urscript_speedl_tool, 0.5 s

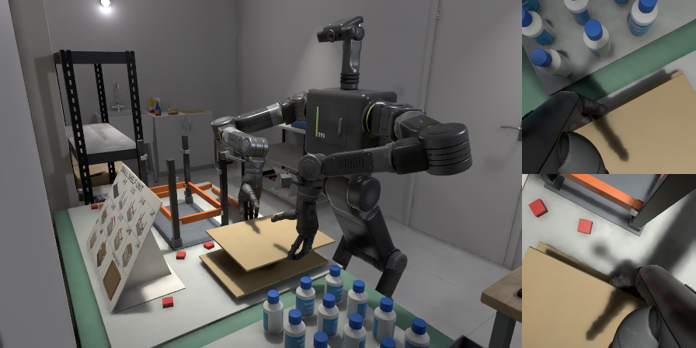R -34 461 1025, 19 62 -76, -36 77 53, 96, tips 16 -12 123, 21 106 124, 4 106 125, -13 106 122, -28 105 102. L 61 465 883, -56 72 41, -40 -67 63, 96, tips 15 12 123, 21 -104 125, 4 -107 125, -13 -107 122, -28 -103 103. Base. Camera 598, 0 30 95, 100 0 0

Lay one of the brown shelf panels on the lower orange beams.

speedl(in_tool([0.003, -0.035, -0.020, 0.08, -0.01, 0.08]), a=5) # right
rq_move(21) # right
set_thumb([0.000, 0.000, 0.000]) # right
set_index([0.001, -0.002, 0.000]) # right
set_middle([0.000, 0.000, 0.000]) # right
set_ring([0.000, 0.002, 0.000]) # right
set_little([0.000, 0.000, 0.000]) # right
speedl(in_tool([0.015, 0.036, -0.041, 0.10, -0.06, 0.01]), a=5) # left
rq_move(20) # left
set_thumb([0.000, 0.000, 0.000]) # left
set_index([0.001, -0.005, -0.001]) # left
set_middle([0.000, 0.000, 0.000]) # left
set_ring([0.000, 0.000, 0.000]) # left
set_little([0.000, 0.000, 0.000]) # left
set_base([0.000, 0.000, 0.000])
